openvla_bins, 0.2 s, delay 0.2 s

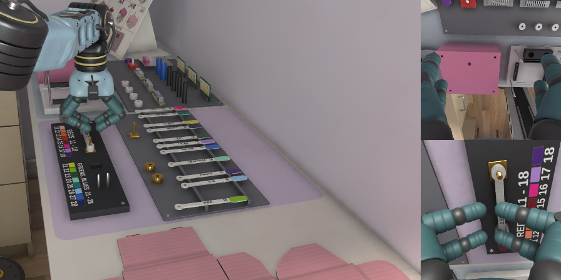R -237 -17 940, -7 90 43, -96 5 -28, 7, tips 19 -12 109, 19 12 109, -19 12 109, -19 -12 109. L -274 -400 1240, -8 90 43, 38 42 -82, 112, tips 19 66 131, 19 -66 131, -19 -66 131, -19 66 131. Base. Camera 1216, 8 -90 -43

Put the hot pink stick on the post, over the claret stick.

148 114 161 122 195 160 17 128 128 128 128 128 128 128 128 128 128 128 128 128 128 128 128 128 128 255 128 128 128 128 128 128 128 128 128 128 128 128 128 128 128
